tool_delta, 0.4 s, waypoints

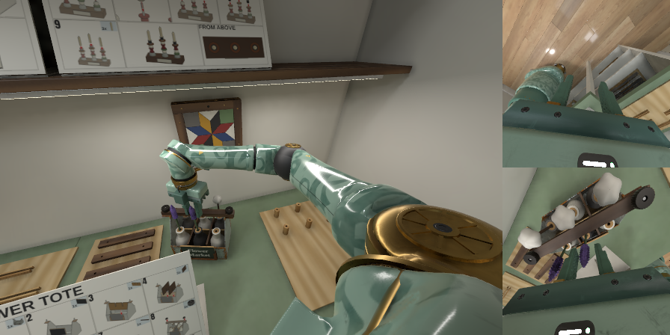R -188 444 399, 0 100 0, 96 0 -30, 31. L -606 450 -270, -1 100 -1, -75 0 66, 48. Base. Head -45 34. Camera 1464, 0 56 83, 100 0 0

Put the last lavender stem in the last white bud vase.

R511513449500501502500 L500500500500501501500 B500500501 E500500
